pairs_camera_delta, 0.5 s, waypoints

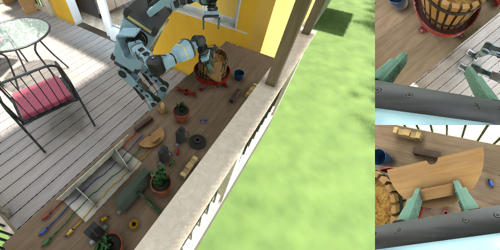R 166 -387 1432, 48 60 64, -14 77 -62, 58. L 191 -788 1726, 3 90 44, -100 5 -5, 110. Base. Camera 1168, 0 -63 -78

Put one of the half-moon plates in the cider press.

R: position x=-8 y=-78 z=+12 rotation rx=-0.2 ry=-20.6 rz=-26.4 grip=-10 | L: position x=+0 y=+0 z=+0 | base forward=+0 left=+0 turn_left=+0.0
